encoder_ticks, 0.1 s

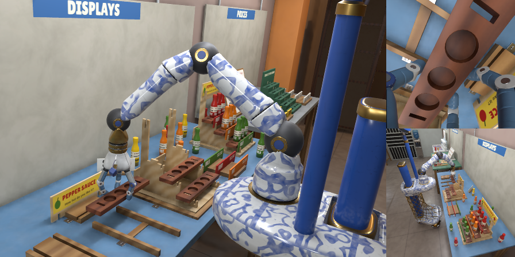R joints 0 48 24 94 -27 43 36, 544 149 110, 1 0 -100, 100 0 1, 60, tips 0 -49 147, 25 20 145, -26 20 145. Torso joints 594. Base. Camera -145 1007 715, 42 -85 -32, -88 -47 9
2045,2597,2321,3115,1746,2542,2463,60,0,-49,147,25,20,145,-26,20,145,594,0,0,2048

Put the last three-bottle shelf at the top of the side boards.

2106,2512,2344,3186,1773,2558,2420,41,0,-37,145,16,13,142,-16,13,141,594,0,0,2048
